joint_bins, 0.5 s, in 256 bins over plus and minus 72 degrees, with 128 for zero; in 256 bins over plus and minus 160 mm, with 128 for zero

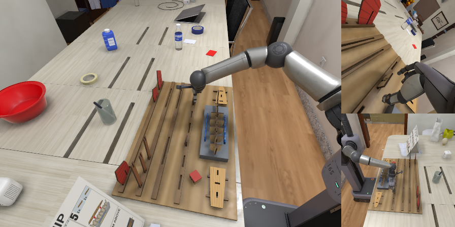R joints 116 48 37 73 -99 -77 113, 542 -428 80, -1 0 -100, 0 -100 0, 41, tips 13 3 105, 12 76 105, 5 36 62, -8 34 55. Torso joints 690. Base. Camera 495 294 711, 17 -67 -73, -98 -20 -5

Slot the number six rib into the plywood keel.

125 126 128 124 129 130 127 130 128 128 128 128 128 128 128 128 128 128 128 128 128 128 128 128
